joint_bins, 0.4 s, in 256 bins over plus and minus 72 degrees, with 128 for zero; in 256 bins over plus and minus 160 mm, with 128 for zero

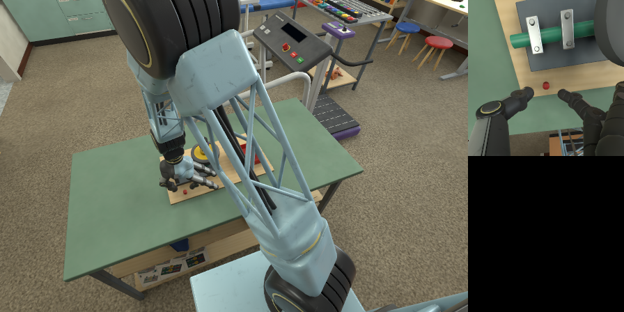R joints -32 29 -11 126 13 25 111, 539 196 861, 1 0 -100, -18 -98 0, 46, tips 0 -36 176, 30 125 157, 0 33 178, -30 124 157. Torso joints 482. Base. Head -20 50. Camera 13 177 1629, 60 -22 -77, -34 -94 0

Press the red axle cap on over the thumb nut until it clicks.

128 128 128 128 128 128 128 77 128 128 128 128 128 128 128 128 128 128 128 128 128 128 128 128 128 128
